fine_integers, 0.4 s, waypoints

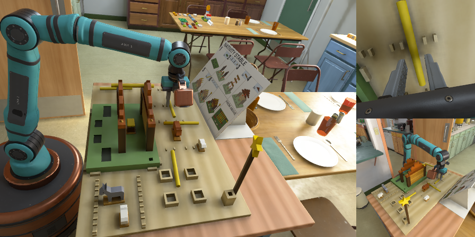R 754 49 969, 0 0 -100, 96 26 0, 30. Base. Camera 735 -804 1530, 5 80 -60, 99 4 14
75355,4940,96866,19062,24939,22,2962,0,0,0

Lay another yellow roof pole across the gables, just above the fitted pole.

75375,4962,94517,19113,24917,3,2962,7,5,-1
